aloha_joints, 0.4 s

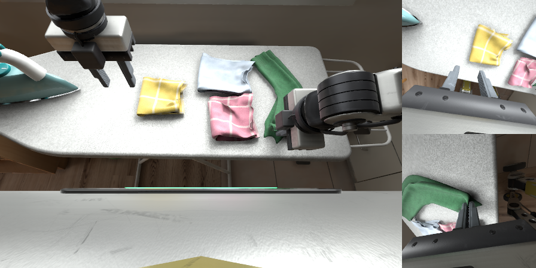R joints 78 60 -111 141 -133 75 0, 296 -195 905, 23 0 -97, -97 0 -23, 3. L joints 108 48 -112 123 96 -77 73, 359 169 1012, 0 0 -100, 0 -100 0, 43. Torso joints 474. Base. Head 0 66. Camera 99 0 1324, 41 0 -91, 0 -100 0
[1.878, 0.833, -1.948, 2.147, 1.667, -1.342, 1.266, 0.39, 1.370, 1.042, -1.939, 2.463, -2.313, 1.315, -0.008, 0.03, 0.474, 0.000, 0.000, 0.000, 0.000, 1.150]

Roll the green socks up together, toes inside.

[1.878, 0.833, -1.948, 2.147, 1.667, -1.342, 1.266, 0.39, 1.362, 1.044, -1.944, 2.471, -2.333, 1.316, 0.002, 0.00, 0.474, 0.000, 0.000, 0.000, 0.000, 1.149]
